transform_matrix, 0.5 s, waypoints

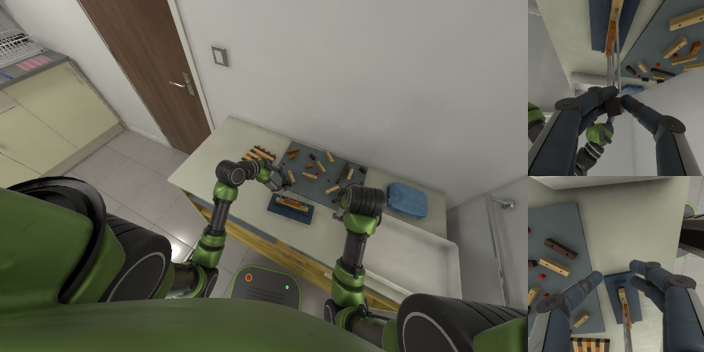R 418 -219 155, 0 0 -100, -97 26 0, 34, tips 0 -26 146, 12 25 147, -12 25 147. L 459 9 206, 4 -76 -65, 100 -1 8, 6, tips 0 14 145, 12 -6 145, -12 -13 147. Base. Camera 101 14 801, 53 11 -84, 21 -98 0
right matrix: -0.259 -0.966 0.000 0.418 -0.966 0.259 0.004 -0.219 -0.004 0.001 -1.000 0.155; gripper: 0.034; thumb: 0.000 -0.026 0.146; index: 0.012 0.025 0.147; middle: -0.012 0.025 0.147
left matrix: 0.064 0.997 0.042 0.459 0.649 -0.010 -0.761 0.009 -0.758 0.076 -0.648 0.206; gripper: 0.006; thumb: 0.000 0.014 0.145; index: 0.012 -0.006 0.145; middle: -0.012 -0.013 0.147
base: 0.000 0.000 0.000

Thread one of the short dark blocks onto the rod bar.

right matrix: -0.260 -0.966 0.000 0.418 -0.966 0.260 0.004 -0.219 -0.004 0.001 -1.000 0.155; index: 0.012 0.026 0.147
left matrix: 0.138 0.985 0.106 0.463 0.660 -0.012 -0.751 0.011 -0.739 0.174 -0.651 0.205; gripper: 0.000; thumb: 0.000 0.012 0.143; index: 0.012 -0.007 0.145; middle: -0.012 -0.008 0.145
base: 0.000 0.000 -0.001
